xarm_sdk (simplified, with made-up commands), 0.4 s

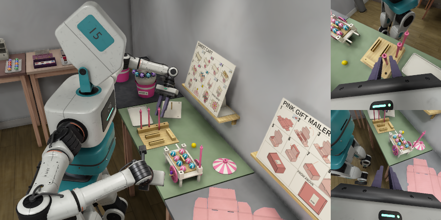R 346 -200 212, 3 65 -76, 100 -4 0, 20. L 304 441 114, -23 -57 -79, -92 38 0, 26. Base. Camera 481 -1050 1054, -8 85 -52, 99 10 1
right.set_servo_cartesian([346.0, -200.4, 211.9, -180.0, -40.2, 87.5])
right.set_gripper_position(133)
left.set_servo_cartesian([303.9, 440.9, 114.4, -179.9, -38.0, -112.5])
left.set_gripper_position(171)
base.move(0.0, 0.0, 0.0)

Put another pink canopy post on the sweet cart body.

right.set_servo_cartesian([346.3, -200.6, 212.0, -180.0, -40.2, 87.5])
left.set_servo_cartesian([303.8, 439.3, 112.1, -179.9, -38.1, -112.4])
left.set_gripper_position(0)
